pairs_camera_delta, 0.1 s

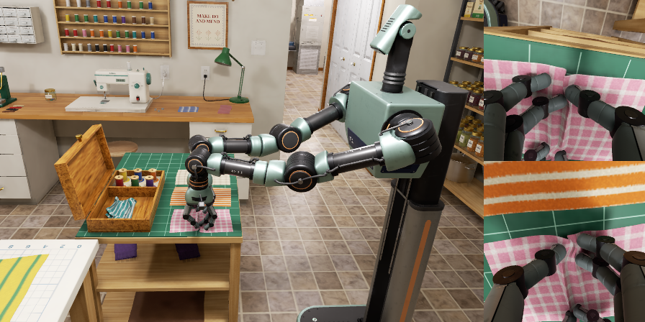R -152 169 1375, -4 92 38, 100 5 0, 10, tips 0 -7 146, 12 21 147, -12 19 147. L -142 215 1275, -3 91 41, -99 3 -15, 5, tips 0 9 142, 12 -22 145, -12 -4 144. Base. Camera 1582, 3 -92 -40

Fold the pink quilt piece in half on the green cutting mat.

R: position x=+1 y=+6 z=+3 rotation rx=+0.1 ry=+0.2 rz=-0.5 grip=-10 thumb thumb_x=+0 thumb_y=+9 thumb_z=-4 index index_x=+0 index_y=-7 index_z=-2 middle middle_x=+0 middle_y=-8 middle_z=-2 | L: position x=-2 y=+5 z=+1 rotation rx=+0.0 ry=-0.1 rz=+0.3 grip=-5 thumb thumb_x=+0 thumb_y=-3 thumb_z=-1 index index_x=+0 index_y=+9 index_z=-1 middle middle_x=+0 middle_y=+3 middle_z=-1
